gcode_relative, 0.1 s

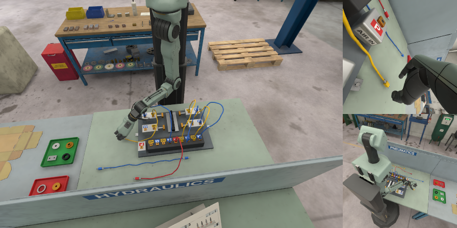R 408 -314 64, -14 -58 -81, 96 -28 3, 28, tips 19 23 149, 20 89 150, 8 52 89, -13 49 80. Base. Camera 973 75 1033, -62 -4 -79, -5 100 -1

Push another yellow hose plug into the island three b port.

G91 G1 X-0.2 Y-0.3 Z-11.3 A-0.3 B-0.3 C1.1 S13.3
M100 (thumb) 0.1 3.2 0.0
M100 (index) 1.0 -3.4 0.0
